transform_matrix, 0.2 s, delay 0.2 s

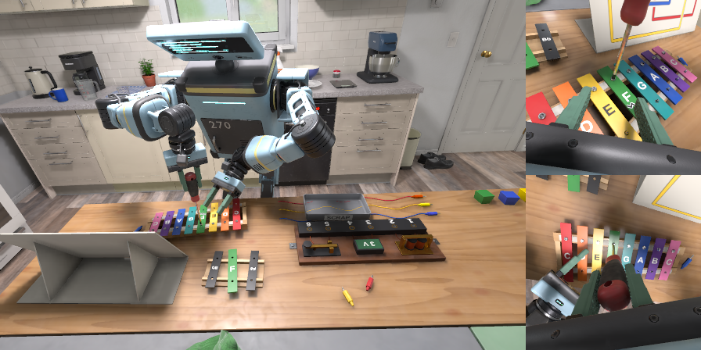R 492 7 203, -1 -1 -100, 64 -77 0, 32. L 432 29 72, 76 -36 -54, -42 -91 0, 60. Base. Camera 1067 397 637, -81 -23 -53, -24 97 -5
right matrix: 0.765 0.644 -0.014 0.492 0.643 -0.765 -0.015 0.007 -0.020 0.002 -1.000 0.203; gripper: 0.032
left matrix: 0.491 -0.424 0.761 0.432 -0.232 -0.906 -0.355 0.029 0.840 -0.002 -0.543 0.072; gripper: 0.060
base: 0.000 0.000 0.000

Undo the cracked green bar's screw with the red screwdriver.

right matrix: -0.037 0.999 0.004 0.489 0.999 0.037 -0.025 0.007 -0.026 0.004 -1.000 0.200; gripper: 0.000
